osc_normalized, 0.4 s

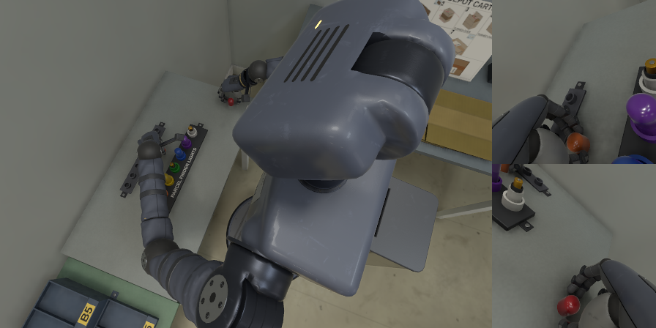R 414 -367 883, 0 0 -100, 98 18 0, 36, tips 15 21 124, 23 73 125, 6 72 125, -10 40 66, -21 39 60. L 561 -52 880, 0 0 -100, -82 57 0, 22, tips 15 -28 125, 24 -64 126, 7 -64 126, -10 -41 66, -22 -40 59. Base. Camera 96 153 1777, 14 -31 -94, -90 -44 0

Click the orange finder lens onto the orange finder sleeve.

[0.000, 0.000, 0.000, 0.000, 0.000, 0.000, 0.24, 0.000, 0.000, 0.000, 0.000, 0.000, 0.000, 0.000, 0.000, 0.000, 0.000, 0.000, 0.000, 0.000, 0.000, 0.000, -0.005, 0.004, 0.021, 0.000, 0.000, 0.000, 0.91, 0.005, -0.072, -0.024, -0.006, 0.035, -0.011, -0.006, 0.037, -0.018, 0.000, 0.000, -0.025, 0.002, 0.001, -0.015, 0.000, 0.000, 0.000]
